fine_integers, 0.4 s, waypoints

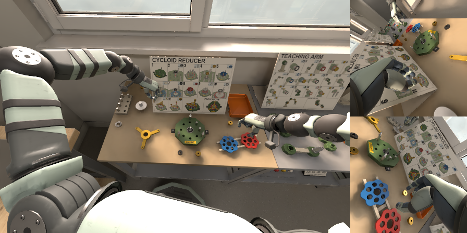R 453 -226 121, 0 0 -100, 71 71 1, 26, tips 13 12 105, 12 66 105, 5 36 62, -9 34 56. L 541 219 132, -1 1 -100, -17 99 1, 4, tips 13 -31 104, 20 -47 105, 5 -47 105, -8 -35 47. Base. Head 12 56. Camera 124 15 636, 54 12 -83, 21 -98 0
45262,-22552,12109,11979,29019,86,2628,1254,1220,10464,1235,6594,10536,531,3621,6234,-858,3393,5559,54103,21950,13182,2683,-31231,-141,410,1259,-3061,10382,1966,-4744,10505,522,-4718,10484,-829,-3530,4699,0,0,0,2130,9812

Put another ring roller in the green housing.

45253,-22569,12113,11978,29017,90,2650,1270,1145,10462,1238,6611,10538,532,3622,6244,-857,3393,5569,52356,12404,14042,-1896,-31283,-62,0,1368,-4026,10093,1840,-4153,10296,494,-4278,10302,-828,-3604,4627,-11,-5,-1,2125,9809
